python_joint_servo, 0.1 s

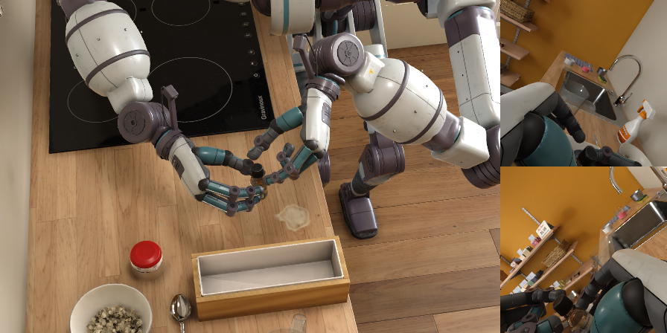R joints 44 116 -24 123 -125 -23 -54, 647 -339 175, 21 95 -21, 98 -21 1, 25, tips 22 36 153, 30 81 154, 5 81 154. L joints 105 1 -56 117 22 -94 121, 643 -317 221, 25 -84 -49, -96 -28 0, 26, tips 22 -26 153, 22 -91 154, 9 -54 93. Torso joints 292. Camera 1589 -457 1418, -62 7 -78, 14 99 -2
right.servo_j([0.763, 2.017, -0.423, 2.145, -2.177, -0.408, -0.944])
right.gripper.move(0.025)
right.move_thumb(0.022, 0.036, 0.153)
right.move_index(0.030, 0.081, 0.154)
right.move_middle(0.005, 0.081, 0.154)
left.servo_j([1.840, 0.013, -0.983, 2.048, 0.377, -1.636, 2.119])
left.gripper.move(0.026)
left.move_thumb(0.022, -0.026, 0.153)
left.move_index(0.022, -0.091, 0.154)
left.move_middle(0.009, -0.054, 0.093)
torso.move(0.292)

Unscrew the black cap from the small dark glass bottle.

right.servo_j([0.764, 2.017, -0.426, 2.145, -2.178, -0.410, -0.945])
right.gripper.move(0.010)
right.move_thumb(0.025, 0.057, 0.147)
right.move_index(0.030, 0.068, 0.150)
right.move_middle(0.006, 0.074, 0.151)
left.servo_j([1.957, 0.044, -0.997, 1.989, 0.584, -1.641, 2.048])
left.move_middle(0.009, -0.054, 0.092)
